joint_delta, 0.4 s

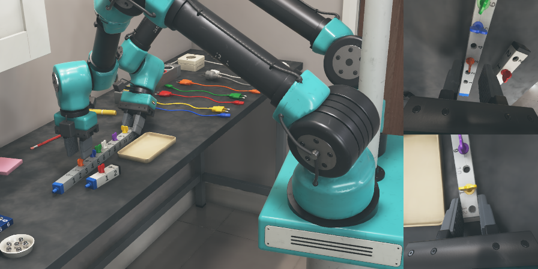R joints 10 53 90 29 41 62, 638 -233 24, 5 62 -78, 100 -9 0, 25. L joints -20 58 93 -30 39 -50, 663 21 66, 0 0 -100, -100 9 0, 30. Camera -85 1251 714, 30 -87 -40, -95 -31 -3

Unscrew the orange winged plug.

R501502499503502497475 L505515499484490513484
